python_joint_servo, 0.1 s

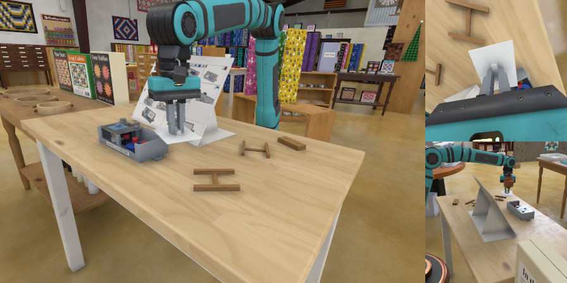R joints -2 15 87 1 78 118, 809 32 103, 0 1 -100, 90 -44 -1, 11. Base. Camera 1200 398 277, -78 -52 -36, -56 82 4
arm.servo_j([-0.038, 0.266, 1.515, 0.015, 1.358, 2.062])
arm.gripper.move(0.011)
base.move(0.000, 0.000, 0.000)

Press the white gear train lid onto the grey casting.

arm.servo_j([0.081, 0.265, 1.521, 0.003, 1.354, 1.684])
arm.gripper.move(0.000)
